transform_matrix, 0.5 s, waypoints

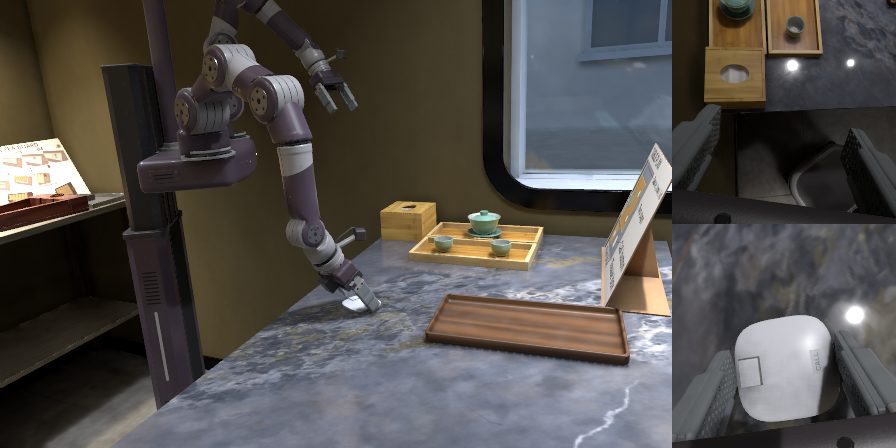R 390 -374 20, 49 27 -83, 49 -87 1, 76. L 419 183 418, 42 -38 -82, -67 -74 0, 94. Base. Camera 298 -1501 503, 4 96 -26, 100 -6 -8
right matrix: 0.717 0.494 0.492 0.390 0.411 -0.869 0.275 -0.374 0.564 0.005 -0.826 0.020; gripper: 0.076
left matrix: 0.608 -0.674 0.419 0.419 -0.554 -0.738 -0.384 0.183 0.568 0.001 -0.823 0.418; gripper: 0.094
base: 0.000 0.000 0.000

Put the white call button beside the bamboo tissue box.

right matrix: 0.716 0.493 0.494 0.391 0.411 -0.870 0.274 -0.372 0.564 0.007 -0.825 0.037; gripper: 0.066
left matrix: 0.608 -0.674 0.419 0.419 -0.554 -0.738 -0.384 0.183 0.569 0.001 -0.823 0.418
